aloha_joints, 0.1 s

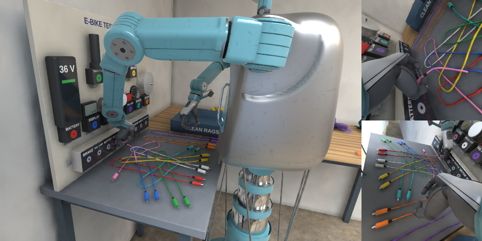R joints 90 68 -123 129 66 -31 24, 302 -196 87, -30 7 -95, 67 73 -16, 12, tips 17 28 106, 18 66 108, 6 43 74. L joints 101 10 -146 75 16 13 61, 538 45 63, 25 0 -97, -2 100 0, 1, tips 19 -35 107, 21 -56 107, 6 -46 63. Torso joints 336. Base. Camera 92 738 429, 26 -92 -30, -96 -29 4
[1.765, 0.177, -2.542, 1.309, 0.288, 0.233, 1.070, 0.01, 0.019, -0.035, 0.107, 0.021, -0.056, 0.107, 0.006, -0.046, 0.063, 1.563, 1.187, -2.140, 2.245, 1.145, -0.547, 0.426, 0.13, 0.017, 0.028, 0.106, 0.018, 0.066, 0.108, 0.006, 0.043, 0.074, 0.336, 0.000, 0.000, 0.000]

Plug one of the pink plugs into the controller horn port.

[1.757, 0.189, -2.517, 1.290, 0.177, 0.245, 1.163, 0.00, 0.021, -0.046, 0.102, 0.022, -0.043, 0.098, 0.006, -0.046, 0.063, 1.562, 1.184, -2.141, 2.241, 1.146, -0.545, 0.426, 0.13, 0.017, 0.027, 0.107, 0.018, 0.066, 0.108, 0.006, 0.044, 0.075, 0.336, 0.000, 0.000, 0.000]
